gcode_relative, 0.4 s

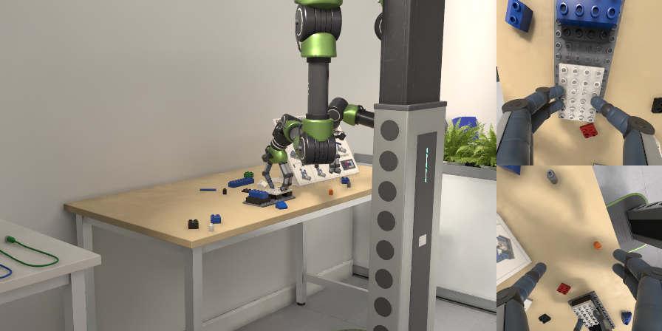R 330 -177 882, 0 0 -100, -94 34 0, 98, tips 0 -58 145, 12 57 146, -12 57 146. L 398 25 828, -5 0 -100, 100 4 -5, 39, tips 0 25 143, 12 -30 146, -12 -30 146. Base. Camera -1077 1775 1310, 67 -72 -17, -73 -68 0

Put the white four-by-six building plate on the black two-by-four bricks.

T1 G91 G1 X0.0 Y0.0 Z0.0 A0.0 B0.0 C0.0 S97.9
T2 G91 G1 X-0.5 Y0.7 Z5.0 A0.0 B0.0 C0.0 S23.2
T2 M100 (thumb) 0.0 9.1 5.1
T2 M100 (index) 0.0 -7.4 3.9
T2 M100 (middle) 0.0 -7.3 4.0
